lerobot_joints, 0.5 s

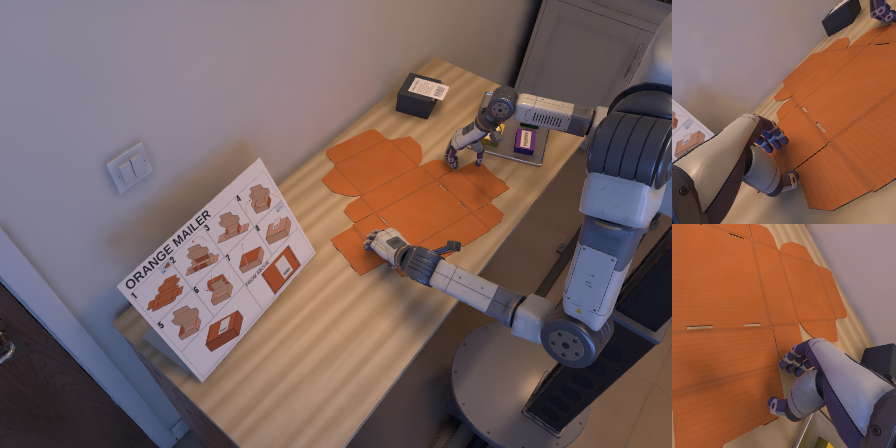R joints 2 14 -17 90 20 -66 -15, 447 -180 22, -22 -12 -97, 84 48 -25, 47, tips 15 16 124, 21 77 125, 4 78 125, -12 78 122, -27 81 109. L joints -17 15 -1 94 48 -29 -43, 437 233 22, 26 -9 -96, -89 37 -28, 43, tips 15 -19 124, 21 -77 125, 4 -78 125, -12 -78 122, -27 -80 109. Torso joints 937. Base. Camera 54 896 1103, 40 -48 -78, -77 -64 0
{"right_j1.pos": 2.2, "right_j2.pos": 14.1, "right_j3.pos": -16.6, "right_j4.pos": 90.0, "right_j5.pos": 19.8, "right_j6.pos": -66.3, "right_j7.pos": -14.8, "right_grip.pos": 49, "right_thumb_x.pos": 15.1, "right_thumb_y.pos": 15.6, "right_thumb_z.pos": 124.4, "right_index_x.pos": 20.7, "right_index_y.pos": 76.9, "right_index_z.pos": 125.2, "right_middle_x.pos": 4.1, "right_middle_y.pos": 78.0, "right_middle_z.pos": 125.4, "right_ring_x.pos": -12.4, "right_ring_y.pos": 78.4, "right_ring_z.pos": 121.7, "right_little_x.pos": -27.3, "right_little_y.pos": 80.6, "right_little_z.pos": 109.0, "left_j1.pos": -17.0, "left_j2.pos": 14.6, "left_j3.pos": -1.2, "left_j4.pos": 93.5, "left_j5.pos": 47.8, "left_j6.pos": -29.0, "left_j7.pos": -43.4, "left_grip.pos": 45, "left_thumb_x.pos": 14.7, "left_thumb_y.pos": -19.0, "left_thumb_z.pos": 124.0, "left_index_x.pos": 21.0, "left_index_y.pos": -77.3, "left_index_z.pos": 125.2, "left_middle_x.pos": 4.2, "left_middle_y.pos": -77.7, "left_middle_z.pos": 124.9, "left_ring_x.pos": -12.4, "left_ring_y.pos": -78.3, "left_ring_z.pos": 121.7, "left_little_x.pos": -27.5, "left_little_y.pos": -80.4, "left_little_z.pos": 109.2, "t1.pos": 936.7, "forward.pos": 0.0, "left.pos": 0.0, "turn_left.pos": 0.0}

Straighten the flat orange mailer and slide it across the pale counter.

{"right_j1.pos": 0.7, "right_j2.pos": 13.6, "right_j3.pos": -17.4, "right_j4.pos": 91.5, "right_j5.pos": 18.5, "right_j6.pos": -66.8, "right_j7.pos": -13.7, "right_grip.pos": 50, "right_thumb_x.pos": 15.1, "right_thumb_y.pos": 15.1, "right_thumb_z.pos": 123.5, "right_index_x.pos": 21.7, "right_index_y.pos": 79.4, "right_index_z.pos": 125.9, "right_middle_x.pos": 4.1, "right_middle_y.pos": 78.2, "right_middle_z.pos": 125.5, "right_ring_x.pos": -12.4, "right_ring_y.pos": 78.2, "right_ring_z.pos": 121.7, "right_little_x.pos": -27.3, "right_little_y.pos": 80.5, "right_little_z.pos": 109.1, "left_j1.pos": -29.9, "left_j2.pos": 15.3, "left_j3.pos": -1.4, "left_j4.pos": 101.2, "left_j5.pos": 50.8, "left_j6.pos": -23.4, "left_j7.pos": -46.3, "left_grip.pos": 56, "left_thumb_x.pos": 18.8, "left_thumb_y.pos": -9.5, "left_thumb_z.pos": 125.1, "left_index_x.pos": 20.9, "left_index_y.pos": -77.5, "left_index_z.pos": 125.2, "left_middle_x.pos": 4.2, "left_middle_y.pos": -77.7, "left_middle_z.pos": 124.8, "left_ring_x.pos": -12.5, "left_ring_y.pos": -78.1, "left_ring_z.pos": 121.7, "left_little_x.pos": -27.5, "left_little_y.pos": -80.5, "left_little_z.pos": 109.2, "t1.pos": 936.2, "forward.pos": 0.0, "left.pos": -0.1, "turn_left.pos": 0.0}
